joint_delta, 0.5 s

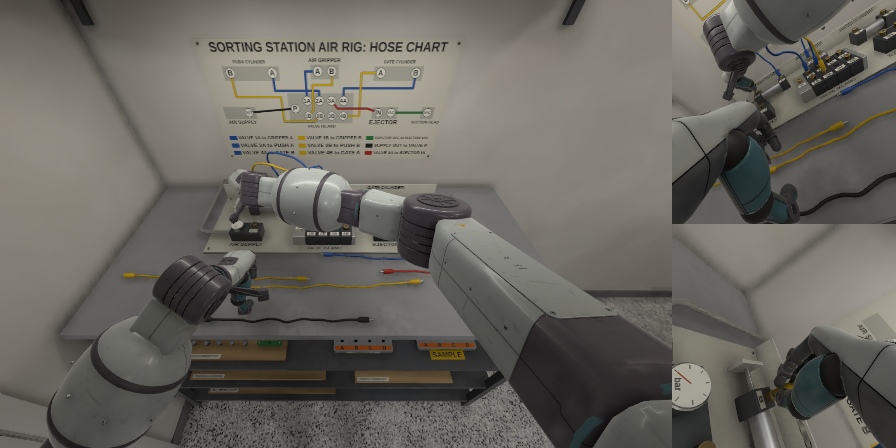R joints 76 0 -88 64 14 -43 42, 842 287 85, 52 -6 -85, 63 70 33, 2, tips 22 52 151, 33 72 154, 9 76 154. L joints 8 34 -17 140 10 -93 40, 465 208 88, 5 0 -100, -99 -9 -5, 35, tips 23 -20 140, 23 -96 142, 9 -54 93. Torso joints 562. Base. Head 0 45. Camera 115 -1 665, 71 0 -71, 0 -100 0

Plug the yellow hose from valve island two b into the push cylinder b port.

R497498502489506510500498t502519492i498491497m500488495 L504500501499502499499501t500500500i500499500m500500500 T499 B500500500
